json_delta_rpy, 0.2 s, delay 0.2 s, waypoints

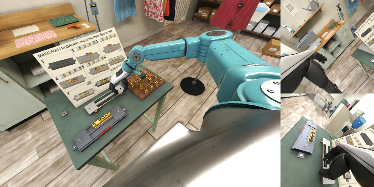R 482 -191 67, 0 0 -100, 39 92 0, 26, tips 15 26 125, 24 67 125, 7 67 125. L 504 352 420, 0 0 -100, -100 0 0, 96, tips 15 12 123, 21 -106 124, 4 -106 125. Base. Head -38 52. Camera 119 -46 520, 49 -38 -79, -61 -79 0

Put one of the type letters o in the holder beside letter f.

{"right": {"position": {"x": 23.7, "y": -64.7, "z": -0.8}, "rotation": {"roll": 0.1, "pitch": 0.3, "yaw": -38.7}, "thumb": {"thumb_x": 0.1, "thumb_y": -0.3, "thumb_z": 0.0}, "index": {"index_x": 0.0, "index_y": -0.2, "index_z": 0.0}, "middle": {"middle_x": 0.0, "middle_y": -1.3, "middle_z": 0.0}}, "left": {"position": {"x": 0.3, "y": -0.3, "z": 0.0}}, "base": {"forward": -0.1, "left": -0.1, "turn_left": 0.0}, "head": {"pan": 0.1, "tilt": 0.0}}
